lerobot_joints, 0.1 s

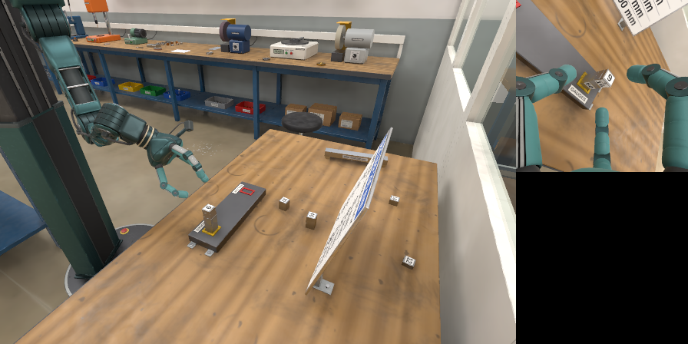R joints 45 30 89 44 -93 44, 580 -347 141, 73 -41 -55, -24 -91 35, 66, tips 0 -42 153, 36 21 153, -35 20 153. Torso joints 699. Base. Camera 776 -909 540, -5 84 -55, 100 5 -1
{"j1.pos": 45.2, "j2.pos": 30.1, "j3.pos": 89.2, "j4.pos": 44.3, "j5.pos": -92.6, "j6.pos": 43.6, "grip.pos": 45, "thumb_x.pos": 0.0, "thumb_y.pos": -42.0, "thumb_z.pos": 152.8, "index_x.pos": 35.6, "index_y.pos": 20.5, "index_z.pos": 152.5, "middle_x.pos": -35.3, "middle_y.pos": 20.4, "middle_z.pos": 153.0, "t1.pos": 698.5, "forward.pos": 0.0, "left.pos": 0.0, "turn_left.pos": 0.0}

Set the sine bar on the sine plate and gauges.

{"j1.pos": 40.9, "j2.pos": 30.8, "j3.pos": 89.4, "j4.pos": 42.7, "j5.pos": -90.5, "j6.pos": 55.7, "grip.pos": 50, "thumb_x.pos": 0.0, "thumb_y.pos": -45.8, "thumb_z.pos": 152.8, "index_x.pos": 39.7, "index_y.pos": 23.0, "index_z.pos": 152.4, "middle_x.pos": -39.0, "middle_y.pos": 22.2, "middle_z.pos": 153.0, "t1.pos": 698.5, "forward.pos": 0.2, "left.pos": 0.0, "turn_left.pos": 0.0}
